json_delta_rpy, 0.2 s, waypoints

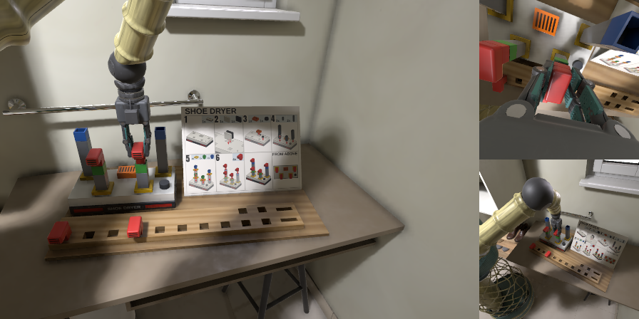R 689 -74 219, 1 0 -100, 49 -87 1, 31. Camera 72 -561 633, 83 24 -51, 32 -95 6

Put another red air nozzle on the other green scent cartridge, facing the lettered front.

{"arm": {"position": {"x": -0.8, "y": 0.0, "z": -5.2}, "rotation": {"roll": 0.1, "pitch": 0.4, "yaw": 0.0}, "grip": 0.21}}
